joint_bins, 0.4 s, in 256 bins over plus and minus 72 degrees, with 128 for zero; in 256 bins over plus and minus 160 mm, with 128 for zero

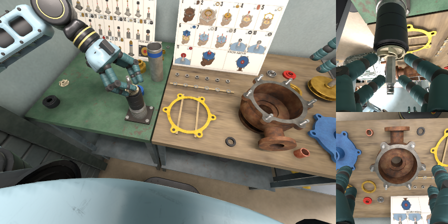R joints 137 61 -102 99 -62 115 132, 402 -299 1120, 0 0 -100, 0 100 0, 112, tips 19 -66 131, 19 66 131, -19 66 131, -19 -66 131. L joints 75 76 -61 118 129 -81 -148, 373 174 994, -13 -66 -74, 98 -20 0, 37, tips 19 25 132, 19 -28 132, -19 -18 130, -19 18 130. Torso joints 604. Base. Camera 120 15 1290, 52 11 -85, 21 -98 0

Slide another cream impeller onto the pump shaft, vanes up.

128 128 128 128 128 128 128 255 128 128 128 128 128 128 128 128 128 128 128 128 128 128 128 128 128 128 128 51 128 130 128 127 125 129 128 128 128 128 128 128 128 128 128 128
